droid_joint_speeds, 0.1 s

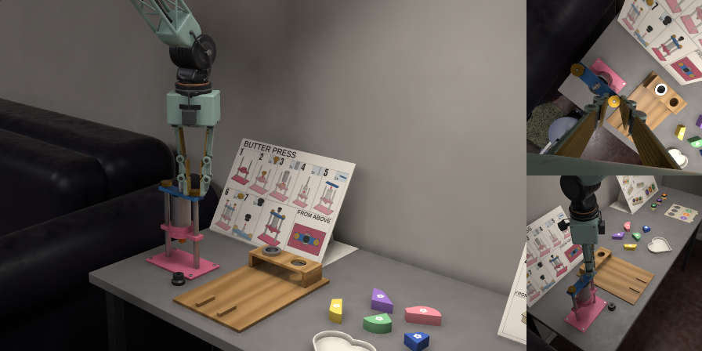R joints -3 46 91 0 43 149, 879 39 1018, 0 0 -100, 55 -83 0, 29. Torso joints 223. Camera -228 -1145 1539, 72 62 -29, 66 -75 1

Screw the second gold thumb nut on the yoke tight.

[0.00, 0.00, 0.00, 0.00, 0.00, 0.01, 0.72, 0.000]
